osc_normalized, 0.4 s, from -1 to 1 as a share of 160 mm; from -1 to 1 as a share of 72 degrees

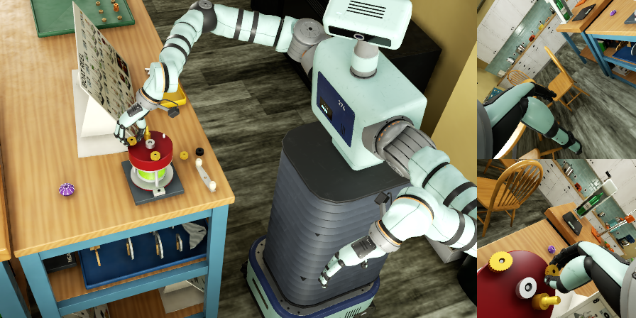R 629 -153 156, -1 -1 -100, 100 0 -1, 17, tips 14 26 104, 20 56 105, 5 56 105. L 356 448 248, 0 0 -100, -100 0 0, 81, tips 13 10 103, 18 -89 104, 3 -90 105. Base. Camera 854 865 1188, -33 -60 -73, -91 40 8

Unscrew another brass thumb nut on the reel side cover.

[0.005, -0.007, 0.005, 0.000, 0.000, 0.716, 0.95, -0.002, -0.020, 0.007, 0.001, 0.007, 0.002, 0.000, 0.000, 0.000, 0.000, 0.000, 0.000, 0.000, 0.000, 0.000, -1.00, 0.000, 0.000, 0.000, 0.000, 0.000, 0.000, 0.000, 0.000, 0.000, 0.000, 0.000, 0.000]
